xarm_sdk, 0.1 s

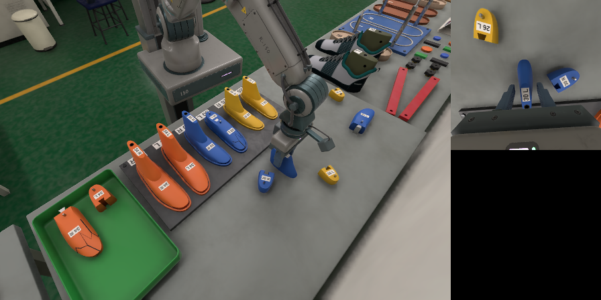R 626 12 32, 0 0 -100, 16 -99 0, 46. Base. Camera 830 -324 563, -49 33 -81, 57 82 -1
arm.set_servo_cartesian([626.5, 12.5, 32.4, 179.8, 0.0, 8.9])
arm.set_gripper_position(354)
base.move(0.0, 0.0, 0.0)

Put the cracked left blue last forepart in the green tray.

arm.set_servo_cartesian([624.9, 11.9, 54.3, 179.9, 0.0, 8.9])
base.move(0.2, 0.0, 0.0)
